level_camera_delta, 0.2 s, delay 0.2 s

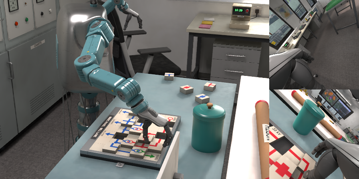R 86 725 1232, 0 100 0, 96 0 -29, 54, tips 14 11 124, 22 80 126, 4 80 125. L -6 608 2482, 0 100 0, -88 0 -47, 96, tips 15 12 123, 21 -106 124, 4 -106 125. Base. Camera 789, 0 39 92, 100 -1 0

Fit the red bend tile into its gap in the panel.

R500503500500500500477t501513500i499488500m500488500 L500500500 B500500500
